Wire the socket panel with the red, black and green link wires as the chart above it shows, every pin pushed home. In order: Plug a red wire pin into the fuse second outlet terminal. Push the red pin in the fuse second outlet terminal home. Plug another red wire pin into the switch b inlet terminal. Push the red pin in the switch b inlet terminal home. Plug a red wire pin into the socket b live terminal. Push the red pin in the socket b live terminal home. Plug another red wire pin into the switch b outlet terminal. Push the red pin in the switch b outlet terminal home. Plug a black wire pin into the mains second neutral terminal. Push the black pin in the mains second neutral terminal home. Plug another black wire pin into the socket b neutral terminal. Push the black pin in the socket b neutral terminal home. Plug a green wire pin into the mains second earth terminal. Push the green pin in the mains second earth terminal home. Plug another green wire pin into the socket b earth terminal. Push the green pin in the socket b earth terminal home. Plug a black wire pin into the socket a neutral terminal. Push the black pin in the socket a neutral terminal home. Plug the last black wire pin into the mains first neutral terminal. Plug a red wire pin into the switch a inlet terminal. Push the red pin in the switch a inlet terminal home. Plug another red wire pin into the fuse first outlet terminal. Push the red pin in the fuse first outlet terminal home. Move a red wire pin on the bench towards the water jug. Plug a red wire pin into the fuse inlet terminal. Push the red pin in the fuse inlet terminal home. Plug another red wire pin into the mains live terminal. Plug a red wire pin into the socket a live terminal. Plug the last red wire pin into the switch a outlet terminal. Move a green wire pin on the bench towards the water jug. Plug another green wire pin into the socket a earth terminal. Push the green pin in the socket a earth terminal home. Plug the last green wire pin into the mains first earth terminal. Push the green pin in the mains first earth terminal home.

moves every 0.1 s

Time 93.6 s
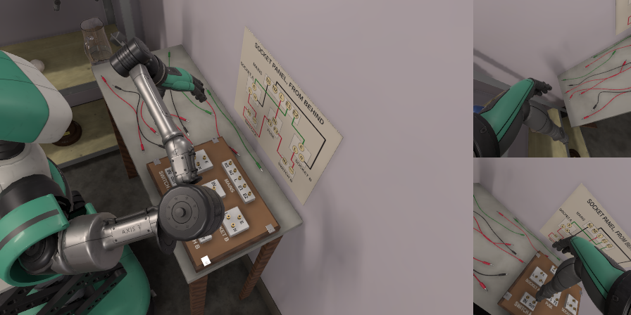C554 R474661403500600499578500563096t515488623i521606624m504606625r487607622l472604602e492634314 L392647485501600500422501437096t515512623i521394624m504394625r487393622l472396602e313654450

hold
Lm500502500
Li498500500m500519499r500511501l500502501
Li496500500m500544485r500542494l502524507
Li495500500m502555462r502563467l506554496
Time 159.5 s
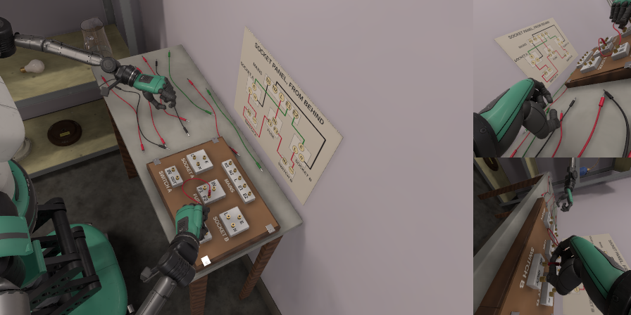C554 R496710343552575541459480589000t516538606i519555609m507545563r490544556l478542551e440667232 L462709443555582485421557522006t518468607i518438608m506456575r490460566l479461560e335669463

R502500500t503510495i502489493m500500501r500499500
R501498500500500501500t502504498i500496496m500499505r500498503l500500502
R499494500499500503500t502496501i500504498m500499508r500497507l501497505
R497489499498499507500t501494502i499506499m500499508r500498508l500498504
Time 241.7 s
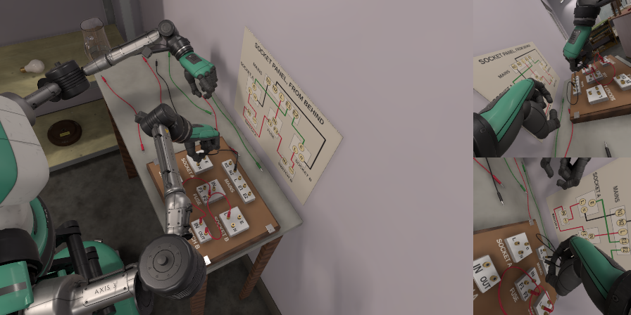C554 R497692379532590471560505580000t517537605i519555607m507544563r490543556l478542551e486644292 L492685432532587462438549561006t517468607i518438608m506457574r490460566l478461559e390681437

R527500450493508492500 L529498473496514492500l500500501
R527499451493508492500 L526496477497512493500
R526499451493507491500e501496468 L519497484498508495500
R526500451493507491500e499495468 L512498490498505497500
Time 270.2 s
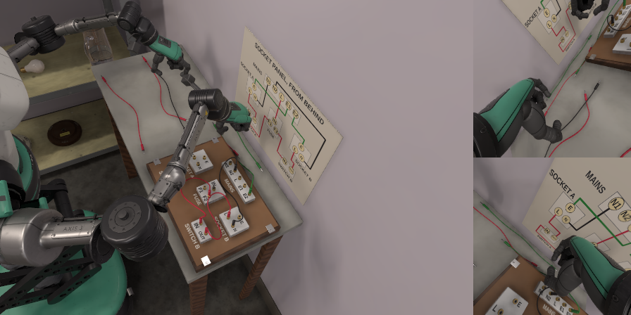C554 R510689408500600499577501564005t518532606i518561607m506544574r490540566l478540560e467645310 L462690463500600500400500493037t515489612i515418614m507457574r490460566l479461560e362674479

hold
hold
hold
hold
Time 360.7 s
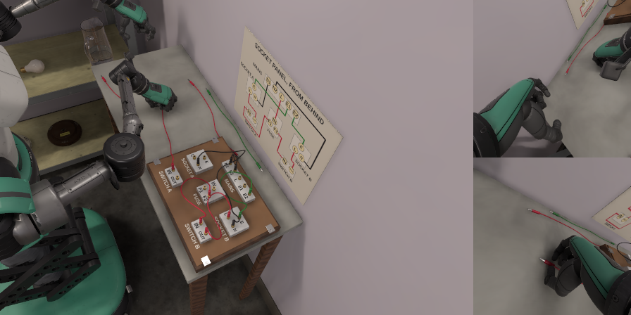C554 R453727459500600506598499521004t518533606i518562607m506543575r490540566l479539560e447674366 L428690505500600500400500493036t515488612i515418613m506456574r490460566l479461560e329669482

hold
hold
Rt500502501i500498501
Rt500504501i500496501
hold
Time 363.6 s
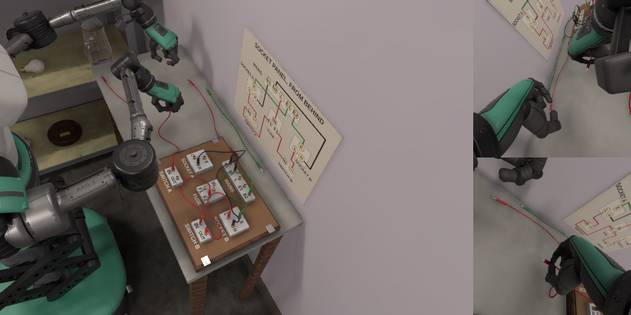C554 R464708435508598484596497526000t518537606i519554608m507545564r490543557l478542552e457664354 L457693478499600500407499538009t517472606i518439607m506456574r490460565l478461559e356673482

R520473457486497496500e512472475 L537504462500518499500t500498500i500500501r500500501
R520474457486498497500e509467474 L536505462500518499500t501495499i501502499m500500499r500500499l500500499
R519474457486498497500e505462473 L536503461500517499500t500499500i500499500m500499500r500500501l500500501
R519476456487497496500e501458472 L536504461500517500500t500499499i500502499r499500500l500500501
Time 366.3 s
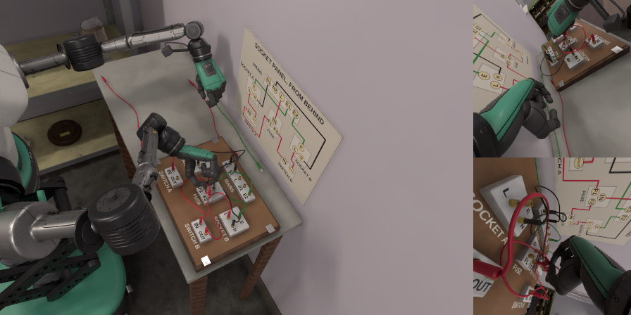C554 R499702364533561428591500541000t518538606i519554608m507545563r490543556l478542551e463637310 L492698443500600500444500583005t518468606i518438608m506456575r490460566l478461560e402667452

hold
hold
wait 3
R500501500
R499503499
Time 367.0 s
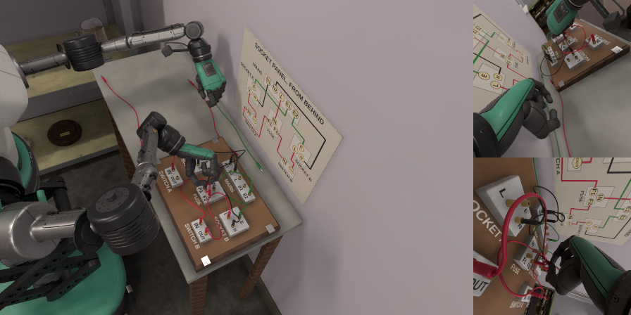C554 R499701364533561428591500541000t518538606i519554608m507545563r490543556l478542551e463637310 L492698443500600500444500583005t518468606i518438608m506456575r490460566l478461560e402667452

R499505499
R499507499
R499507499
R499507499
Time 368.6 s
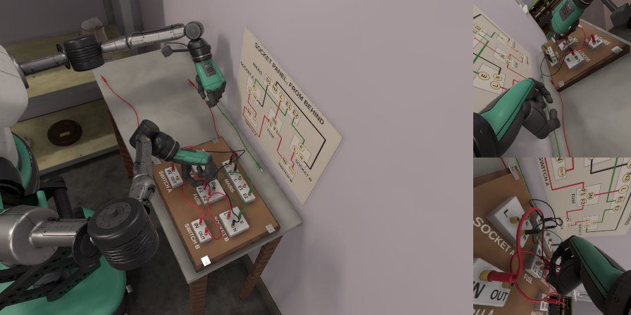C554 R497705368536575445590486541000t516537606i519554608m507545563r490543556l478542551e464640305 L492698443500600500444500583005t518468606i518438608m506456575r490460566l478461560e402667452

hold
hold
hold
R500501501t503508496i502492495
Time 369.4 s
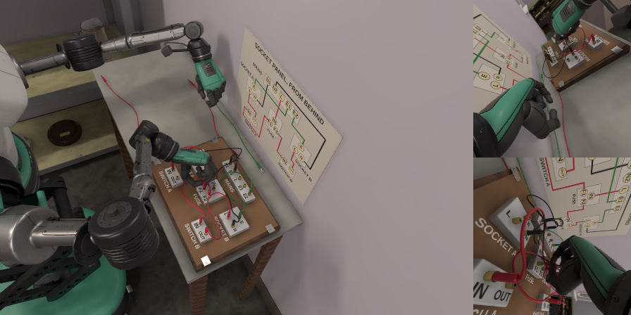C554 R496706368537575445590486541000t516537606i519554609m507545563r490543556l478542551e464640305 L492698443500600500444500583005t518468606i518438608m506456575r490460566l478461560e402667452

R500509500
R499509500
R499509499
hold
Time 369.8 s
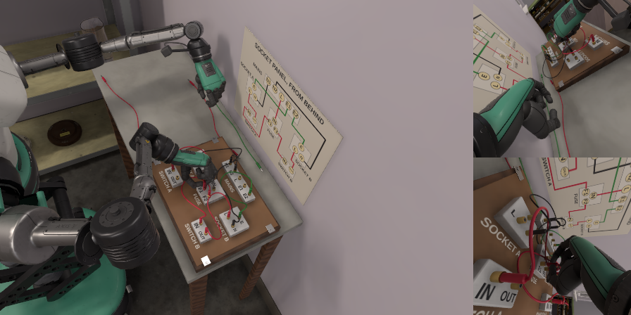C554 R496708368537575445590485541000t516538606i519555609m507545563r490543556l478542551e465641306 L492698443500600500444500583005t518468606i518438608m506456575r490460566l478461560e402667452

R500506499
hold
hold
R500503499t502508496i502490494
R500501499t501503499i501496498
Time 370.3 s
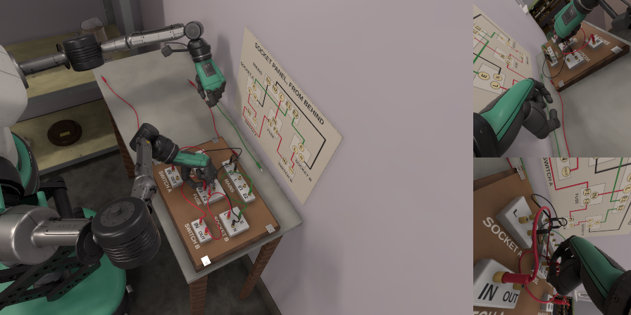C554 R496709368537575445590486541000t516538605i519555609m507545563r490543556l478542551e465642306 L492698443500600500444500583005t518468606i518438608m506456575r490460566l478461560e402667452

R500499500501500501500t500499500i500501500e498495500
R500496500502499501500t500498500e498496495
R499490502507498502500t500498500i500502500e497498486
R498485504512498503500t500497500i499503500e495497480
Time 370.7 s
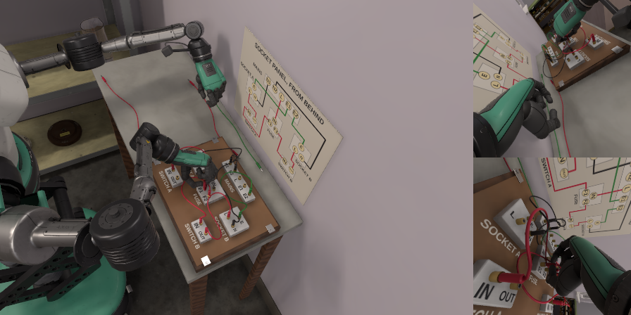C554 R496707369536578449590486541000t516536606i519556609m507545563r490543556l478542551e464641303 L493698443500600500444500583005t518468606i518438608m506456575r490460566l478461560e402667452

R498484505515498504500t500495502i499506500m500500502r500499501l500499501e494499477
R502485506516497505500t501497500m500499506r500499502
R509488506517497505500i500503499m500498507r500498506l501498505
R515493505518497505500m500499507r500499504l501499504
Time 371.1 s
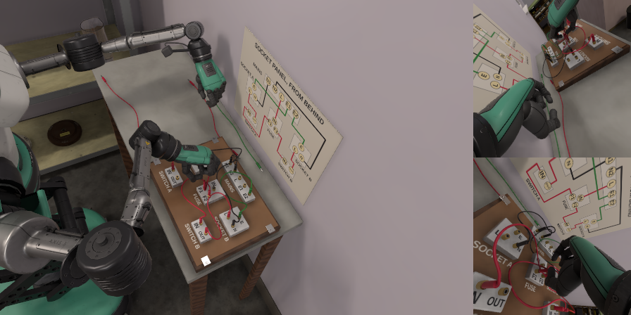C554 R497702372531590470590483541005t516532606i518562608m507543568r490542558l478540553e462642293 L493698443500600500444500583005t518468606i518438608m506456575r490460566l478461560e402667453

R518497504518497505500t501500500m500500505r500497504l501498504
R518499503518497505500r500498504l501499503
R514500498517497505500
R509502493515497504500m500500501
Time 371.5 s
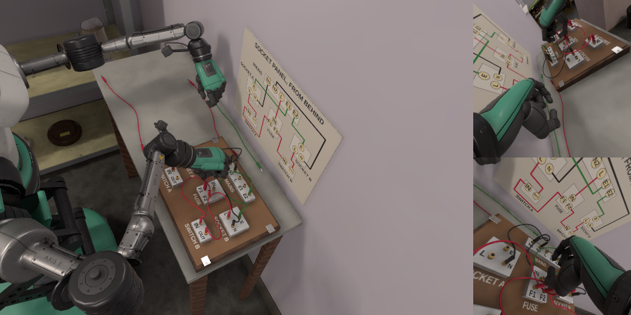C554 R504702374524597494589480540005t517532606i518562608m507543573r490539564l479538558e460648282 L493698443500600500444500583005t518468606i518438608m506456575r490460566l478461560e402667453

R504505493509498503500r500501501l500500501
R501507496504499501500r500501501
R499510499r500501501l500500501
R498512500t500500501l500501501e500501499
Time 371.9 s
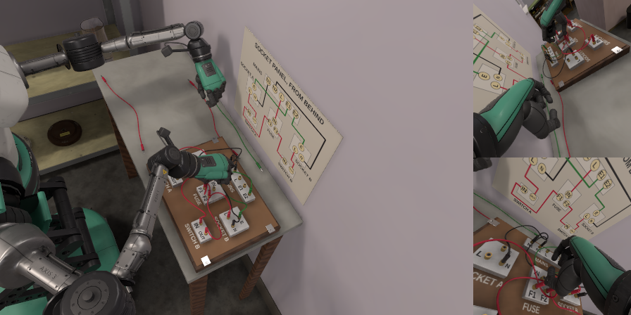C554 R505704373522598503589479540005t517533606i518562608m507543574r490540565l479538559e458651277 L492698443500600500444500583005t518468606i518438608m506456575r490460566l478461560e402667453

R498514500t501499501e501501501
R499516500e502502502
R500517499500500500500
R500518499t503497502
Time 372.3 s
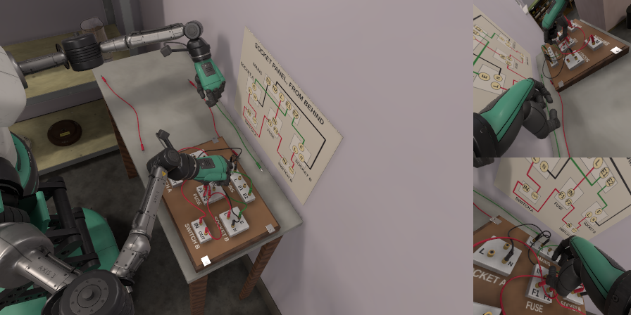C554 R504706373522598504589479540003t516535605i518562608m507543574r490540566l479539559e458651277 L492697443500600500444500583005t518468606i518438608m506456575r490460566l478461560e402667452

R501519499
Rt504495503
Rt505494504
Rt505493504
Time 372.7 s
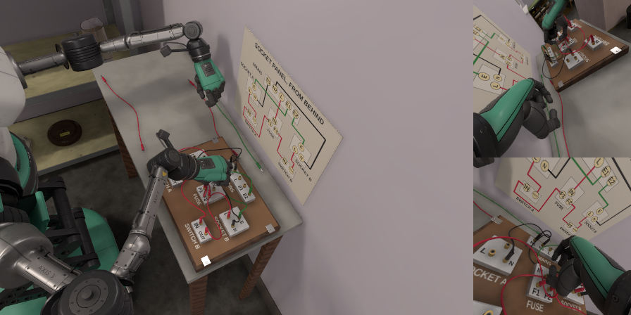C554 R504706373520598504589480541002t515535604i518562608m507543574r490540566l479539559e458651277 L492698443500600500444500583005t518468606i518438608m506456575r490460566l478461560e402667452

Rt505490504i499502500
R501517499t505483504i499508500 L502501503500497500500
R501516499t504477503i498513500 L501503506500495500500
R499515499t503472503i498516503 L499505510499491500500
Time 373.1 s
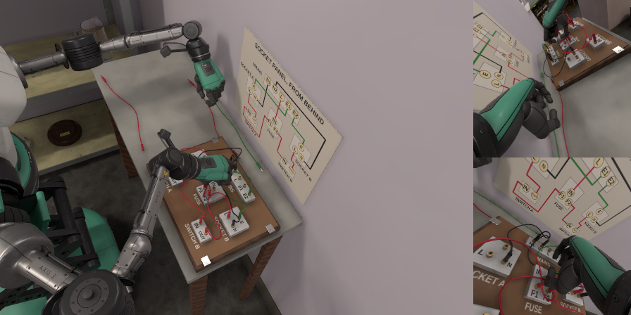C554 R505705373520598504589480541012t516529606i517569608m507543574r490540566l479539559e458651277 L492698444500600501441500580005t518468606i518438608m506456575r490460566l478461560e401668454

R497513499t503473504i498513506 L496506514499487500500
R497511498t504476503 L494507517499484500500
R495508498t503478501 L493507518499482500500
R494506498t503479500 L493507519499481500500
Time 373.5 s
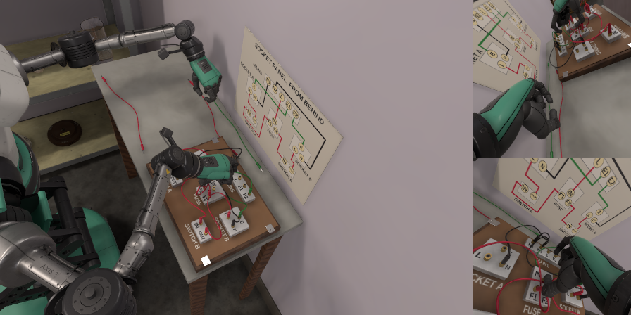C554 R506705374520598504589481540032t517516610i515582614m507543574r490540566l479539559e458651278 L490701451500600499424501566005t518468606i518438608m506456575r490460566l478461560e393673462

R494503498 L493507519499481500500
R494500498t501480499 L492507519499482500500e479504517
R495498498t501482499 L492508520499482500500
R496497499 L492507520499481500500
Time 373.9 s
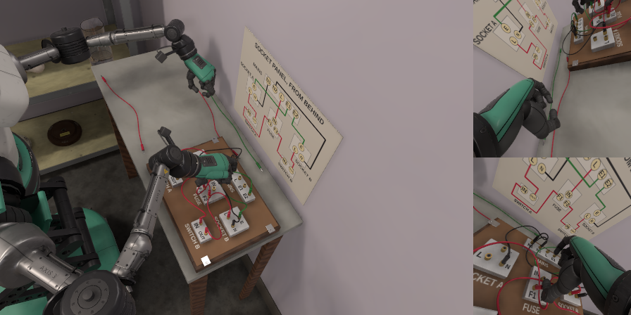C554 R505703373521598504589480540041t516507611i515582614m507543574r490540566l479539559e457651277 L487704459501600498410502543005t518468606i518438608m506456575r490460566l478461560e384676469

R497495499t501487500 L492508519499481500500
R497491498t501488500 L492508519499481499500
R497486496501499499500t500491500 L492508519499481499500
R499478490502496498500t500495499 L491507519499481500500
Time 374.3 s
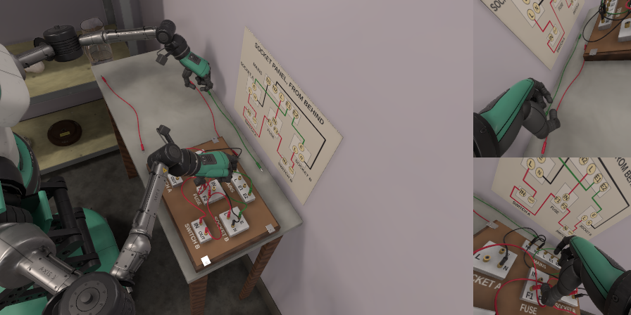C554 R505700373522598504589478540049t515499612i515582614m507543574r490540566l479539559e457651276 L484708467502600496401503516005t518468606i518438608m506456575r490460566l478461560e377678474

R505475484503494497500t501505499 L492508519499481500500
R512475475504492495500t499512500 L493508519499481500500
R516479467505490495500t499511501 L493508519499481500500
R520486458505489494500t499508501 L493508519499481500500
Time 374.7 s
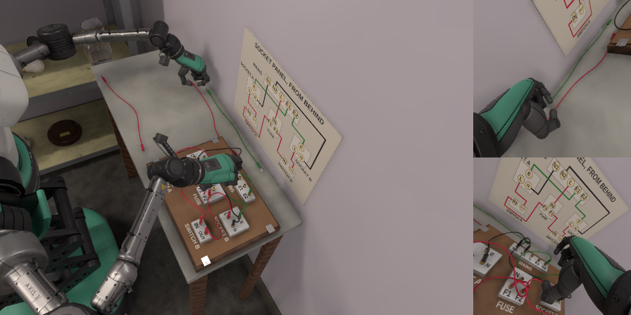C554 R509690363526596513582471549040t515508612i515582614m507543574r490540566l479539559e449656264 L480711475503600495401503488005t518468606i518438608m506456575r490460566l478461560e371679476

R522493452506489494500 L492509520499481500500e490498505
R523499449506490494500 L493509519499482500500
R524501449506489494500 L493507520499481500500
R524502449505489494500 L493508519499481500500
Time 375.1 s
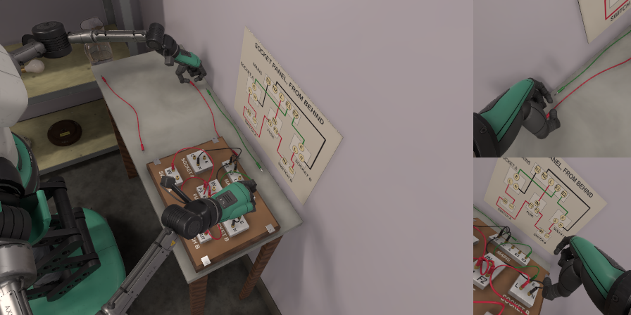C554 R519688344531592526571460558036t515512613i515582614m507543574r490540566l479539559e435666252 L477714483505600495408503462005t518468606i518438608m506456575r490460566l478461560e368678478

R525504449505489494500e480517491 L493508519499481500500
R524509451506489494500e486515494 L493509517499483500500
R523513453506489494500e493512498 L494510515499486500500
R520516458505490494500e499506500 L496509511500490500500
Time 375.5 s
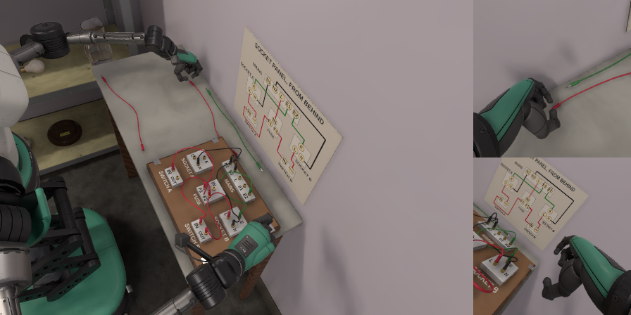C554 R530691324533586538558449564036t515512613i515582614m507543574r490540566l479539559e429673249 L474718490507600494420502441005t518468606i518438608m506456575r490460566l478461560e366679478

R516517464504491495500e502500501 L497509507500494501500
R512514474503493496500 L499507503500497501500
R508509484502495497500 L500505501500499500500
R504504493
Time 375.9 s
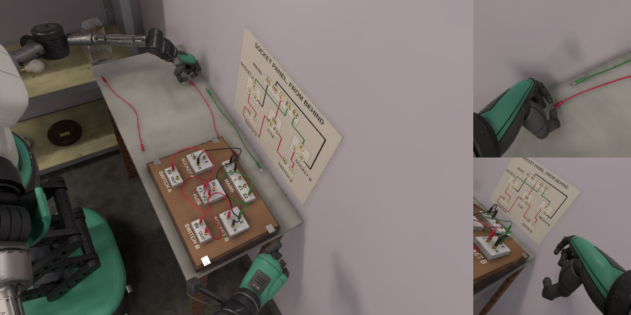C554 R536697312533582546549443566036t515512613i515582614m507543574r490540566l479539559e430672250 L473721492506600494423501436005t518468606i518438608m506456575r490460566l478461560e366680478

R501501498
hold
hold
hold
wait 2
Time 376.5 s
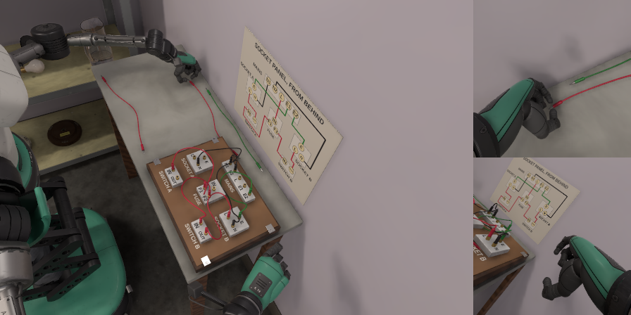C554 R536697312533582546548443567036t515512613i515582614m507543574r490540566l479539559e431672250 L473721492507600494423501436005t518468606i518438608m506456575r490460566l478461560e366680478

L501502500
L503505500
L505508500500499500500
L506509501
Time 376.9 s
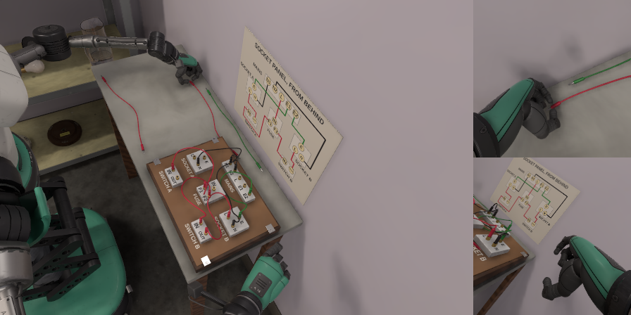C554 R536697312533582546548443567036t515512613i515582614m507543574r490540566l479539559e431672250 L475724492507600494424501435005t518468606i518438608m506456575r490460566l478461560e367681477

L505508502
L503507502
L501505501
L500503500
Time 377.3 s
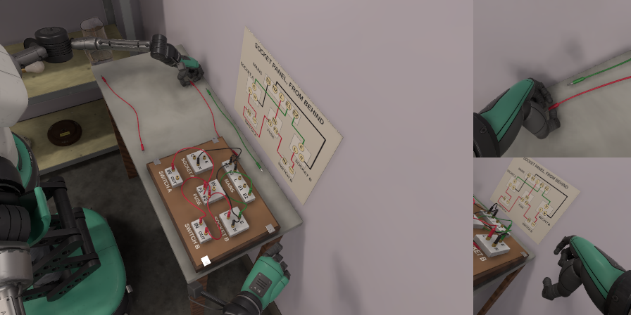C554 R536697312533582546548443567036t515512613i515582614m507543574r490540566l479539559e431672250 L476726493507600495424502435005t518468606i518438608m506456575r490460566l478461560e368682477

L500503500
hold
Li499500500
hold
Lt500498500i500502500
L500502501t500495500i500504500
L500501501i500504500
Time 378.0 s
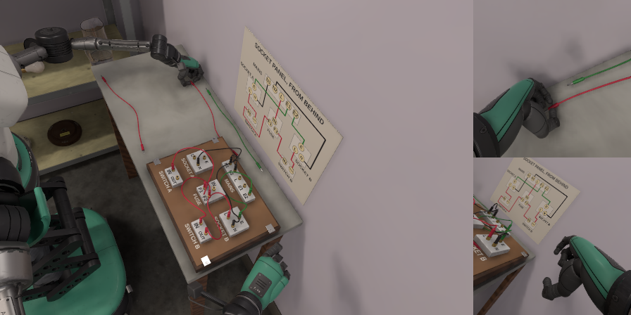C554 R536697312533582546548443567036t515512613i515582614m507543574r490540566l479539559e431672250 L476726493507600495424502435003t517466606i518440607m507456575r490460566l478461560e369682476

Li500504501
Li500504501
Li500505500
Lt500502500i500501499
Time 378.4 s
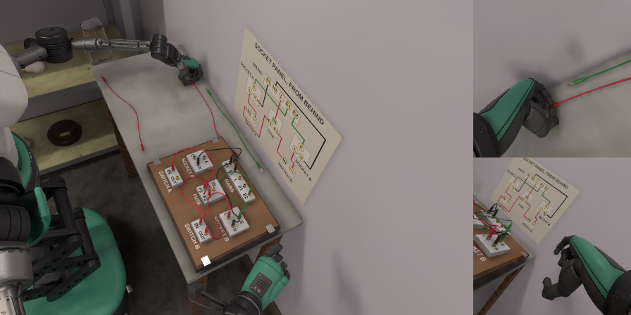C554 R536697312533582546548443567036t515512613i515582614m507543574r490540566l479539559e431672250 L476726493507600495424502435000t517464606i519445608m507456575r490460566l478461560e369682476

Lt501500498i501502498m500500498r500500498l501500499
Lt501496497i501503497m500500497r500500497l501500497
Li501504498m500500497r500500497
Lt500495498i500504499m500500497r500500497l501500497
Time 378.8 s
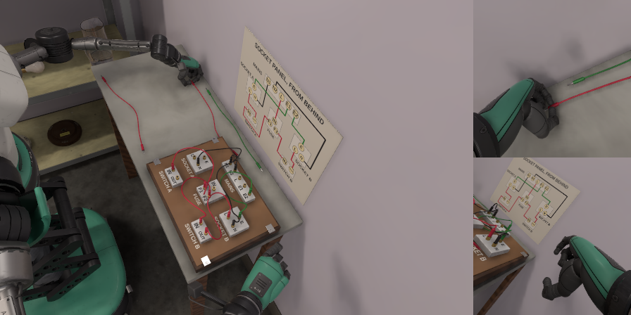C554 R536697312533582546548443567036t515512613i515582614m507543574r490540566l479539559e431672250 L476726493507600495424502435000t518463605i519445606m507456572r490460563l479461557e369682476

Lm500500497r500500497l501499497
L498498500m500500497r500500497
L497496502t501495498i501505498m500500497r500500497l500500498
L492494506500501500500m500500497r500499497l500500498
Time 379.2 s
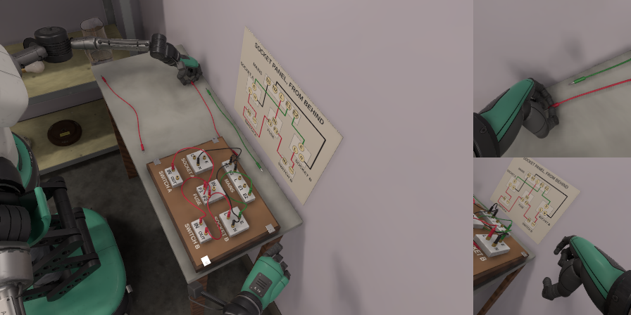C554 R536697312533582546548443567036t515512613i515582614m507543574r490540566l479539559e431672250 L475725493507600494424501435000t518463605i519445607m507456568r490460560l479461554e368682477

L487492510500502500500m500500497l500500498
L479493516500504500500
L474495520500505500500i501505497m500500497r500499498l500499499
L471497523500506500500
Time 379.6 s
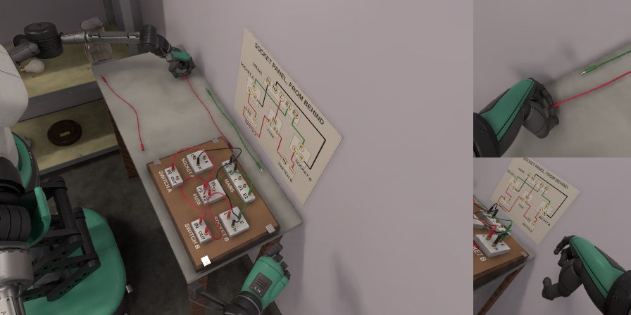C554 R536697312533582546548443567036t515512613i515582614m507543574r490540566l479539559e431672250 L467723499506600495421502439000t518463605i519445608m507456565r490459558l479460552e360681480

L470497523499506500500e470494508
L469498524499506500500m500499499r499499499l500499499e470492507
L469498523500506500500
L472501521500506500500
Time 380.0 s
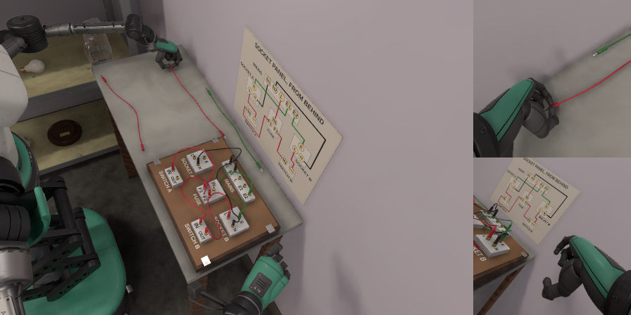C554 R536697312533582546548443567036t515512613i515582614m507543574r490540566l479539559e431672250 L453722509506600494415502447000t518463605i519445607m507455563r490458556l478459551e347678482

L476502518500505500500
L483505513
L489507508500501500500
L494506504
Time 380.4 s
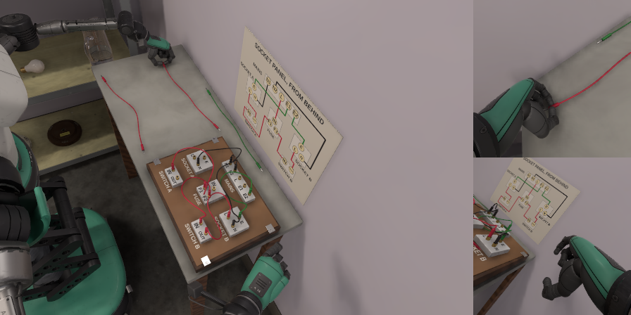C554 R536697312533582546548443567036t515512613i515582614m507543574r490540566l479539559e431672250 L446724514506600494413502450000t518463605i519445607m507455563r490458556l478459551e341678483

L497504502
L499502501
hold
hold
hold
